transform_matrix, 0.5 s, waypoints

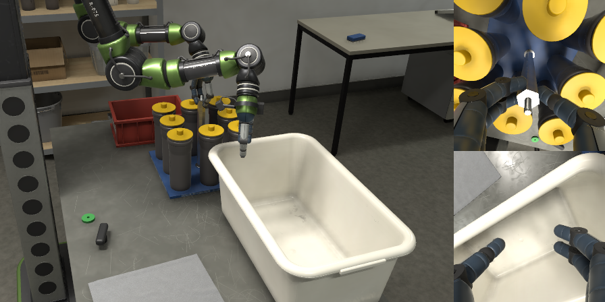R 478 -481 333, -1 1 -100, 43 90 0, 61, tips 0 -39 145, 12 39 147, -12 38 146. L 490 -63 279, -2 0 -100, 24 -97 0, 14, tips 0 17 144, 12 -11 145, -12 -16 146. Base. Camera -24 -1627 1038, 32 80 -50, 94 -35 4
right matrix: -0.905 0.426 -0.007 0.478 0.426 0.905 0.006 -0.481 0.009 0.002 -1.000 0.333; gripper: 0.061; thumb: 0.000 -0.039 0.145; index: 0.012 0.039 0.147; middle: -0.012 0.038 0.146
left matrix: 0.969 0.245 -0.021 0.490 0.245 -0.970 -0.002 -0.063 -0.021 -0.003 -1.000 0.279; gripper: 0.014; thumb: 0.000 0.017 0.144; index: 0.012 -0.011 0.145; middle: -0.012 -0.016 0.146
base: 0.000 0.000 0.000

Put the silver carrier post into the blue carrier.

right middle: -0.012 0.039 0.146
left matrix: 0.734 -0.679 -0.016 0.489 -0.679 -0.734 0.008 -0.066 -0.017 0.005 -1.000 0.281; gripper: 0.000; thumb: 0.000 -0.006 0.134; index: 0.012 0.000 0.140; middle: -0.012 0.005 0.136
